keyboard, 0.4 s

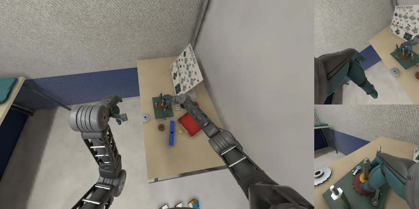R 49 802 413, -43 88 -21, -46 -1 89, 19, tips 15 20 125, 15 66 126, 6 43 74, -10 40 66. L -182 467 203, 0 100 0, 15 0 -99, 96, tips 15 12 123, 21 -106 124, 4 -106 125, -13 -107 122. Base. Head -9 63. Camera 847, 0 89 46, 100 0 0

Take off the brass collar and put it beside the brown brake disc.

R> r10 w1 x17 thumb 2 13 -4 index 3 -12 -5 middle 1 0 -4 ring 0 1 -5
